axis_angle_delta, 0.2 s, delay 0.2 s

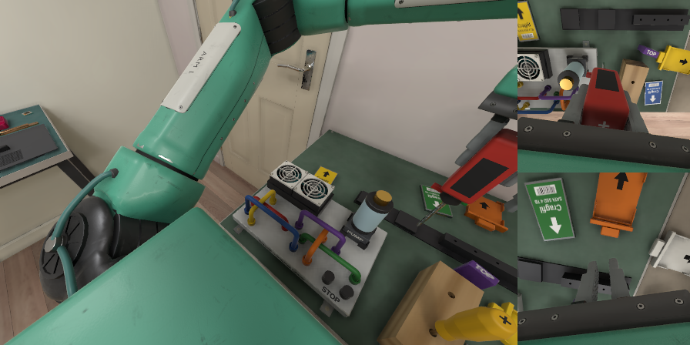R 684 -208 113, 0 0 -100, 39 -92 0, 16. L 484 -54 281, -1 0 -100, -16 -99 0, 42. Base. Camera 115 54 472, 51 48 -71, 68 -73 0

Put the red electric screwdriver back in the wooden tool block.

right position: 0.0 0.0 0.0
left position: -5.7 -7.6 -1.3; rotation: -0.84 -0.54 0.10 0.2; gripper: 2.2
base: 0.0 0.0 0.0
